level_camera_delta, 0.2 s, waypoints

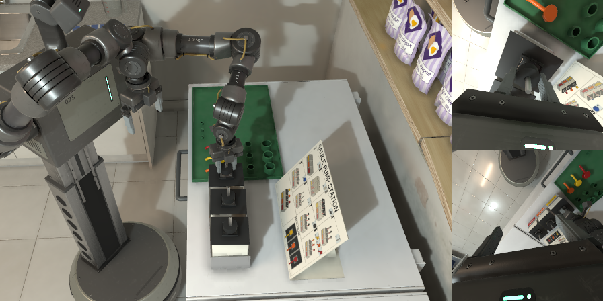R -236 892 944, 0 100 0, 58 0 82, 110. L 2 1229 1038, 0 100 0, 95 0 30, 45. Base. Camera 1434, 0 74 67, 100 0 0

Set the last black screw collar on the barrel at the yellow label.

R500500500 L500501500500556500494 B500500500
